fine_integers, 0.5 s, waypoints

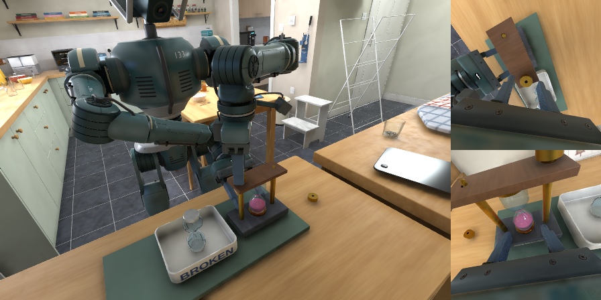R 501 90 47, 83 7 -55, 8 -100 0, 61. L 536 47 171, 0 0 -100, 84 -54 0, 46. Base. Camera 875 -125 437, -80 34 -49, 42 90 -7
50062,9015,4686,-27294,-1095,-14718,6061,53595,4714,17109,27554,15088,17,4631,0,0,0

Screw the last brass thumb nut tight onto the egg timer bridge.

50013,8961,3922,-27426,-1095,-14440,6061,54571,14346,20703,19944,21264,2186,4631,-4,2,0
